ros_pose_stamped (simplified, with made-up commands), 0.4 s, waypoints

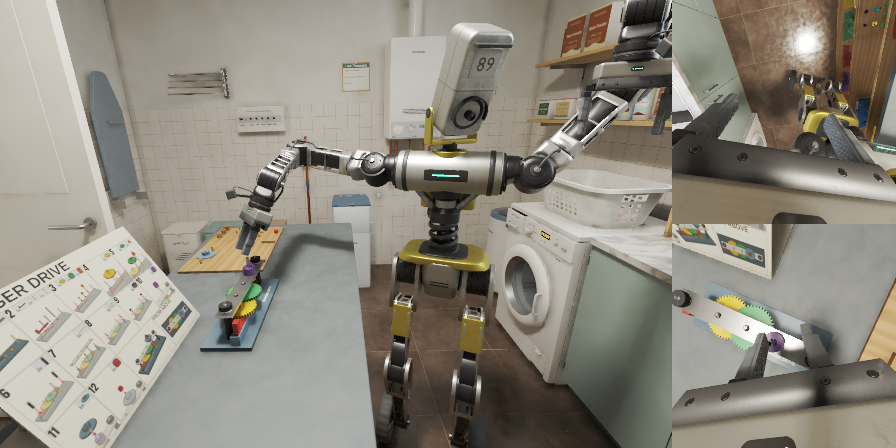R 396 -508 159, 40 -26 -88, -54 -84 0, 42. L 229 333 465, 0 0 -100, 0 -100 0, 110. Base. Camera 1071 85 507, -87 -39 -32, -40 92 -3
right_pose: {position: {x: 0.3962, y: -0.5081, z: 0.1590}, orientation: {x: 0.929, y: -0.274, z: 0.238, w: 0.070}}
right_gripper: {position: 0.0422}
left_pose: {position: {x: 0.2289, y: 0.3331, z: 0.4652}, orientation: {x: -1.000, y: -0.001, z: -0.001, w: 0.000}}
left_gripper: {position: 0.1100}
base: {forward: 0.0000, left: 0.0000, turn_left: 0.000}

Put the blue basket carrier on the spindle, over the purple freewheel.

right_pose: {position: {x: 0.3283, y: -0.6412, z: 0.1646}, orientation: {x: 0.891, y: -0.381, z: 0.229, w: 0.096}}
left_pose: {position: {x: 0.2288, y: 0.3324, z: 0.4655}, orientation: {x: -1.000, y: -0.001, z: -0.001, w: 0.000}}
